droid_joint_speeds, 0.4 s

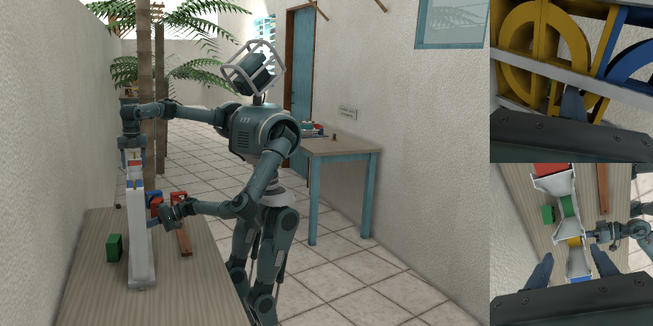R joints 102 13 -94 62 -79 94 152, 559 -59 425, 0 1 -100, -98 22 0, 64. L joints 42 19 -85 88 -32 -57 2, 549 -4 179, 93 -21 -31, 30 -8 95, 0. Torso joints 487. Base. Camera 880 1500 865, -45 -85 -27, -88 47 0

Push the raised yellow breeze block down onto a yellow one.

[0.07, 0.77, -0.01, 0.61, -0.01, 0.08, -0.22, 0.42, -0.08, -0.07, -0.04, -0.26, -0.19, 0.12, 0.20, 1.00, 0.001, 0.000, 0.000, 0.000]
